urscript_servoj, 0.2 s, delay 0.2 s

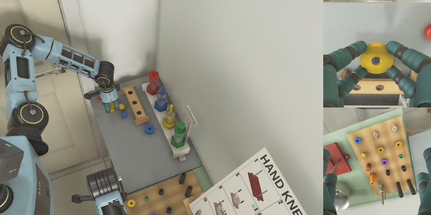R joints 92 13 -82 119 96 -97 17, 284 29 282, 0 0 -100, 0 100 0, 112, tips 19 -66 131, 19 66 131, -19 66 131, -19 -66 131. L joints 63 109 -97 114 -96 56 114, 272 506 85, 1 0 -100, -30 95 0, 23, tips 19 18 131, 19 -20 131, -19 -21 131, -19 20 131. Torso joints 742. Base. Camera 359 -248 1308, 9 51 -85, 100 -8 5
servoj([1.6036, 0.2251, -1.4227, 2.0822, 1.6765, -1.6904, 0.2955]) # right
rq_move(0) # right
set_thumb([0.019, -0.066, 0.131]) # right
set_index([0.019, 0.066, 0.131]) # right
set_middle([-0.019, 0.066, 0.131]) # right
set_ring([-0.019, -0.066, 0.131]) # right
servoj([1.0963, 1.9000, -1.6883, 1.9927, -1.6783, 0.9782, 1.9960]) # left
rq_move(204) # left
set_thumb([0.019, 0.018, 0.131]) # left
set_index([0.019, -0.020, 0.131]) # left
set_middle([-0.019, -0.021, 0.131]) # left
set_ring([-0.019, 0.020, 0.131]) # left
set_torso([0.742])
set_base([0.000, 0.000, 0.0000])

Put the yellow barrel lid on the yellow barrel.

servoj([1.1799, 1.8264, -1.4244, 1.9924, -1.5826, 1.3129, 2.0334]) # left
rq_move(241) # left
set_thumb([0.019, 0.010, 0.129]) # left
set_index([0.019, -0.007, 0.127]) # left
set_middle([-0.019, -0.009, 0.127]) # left
set_ring([-0.019, 0.008, 0.127]) # left
set_base([0.000, 0.000, -0.0001])
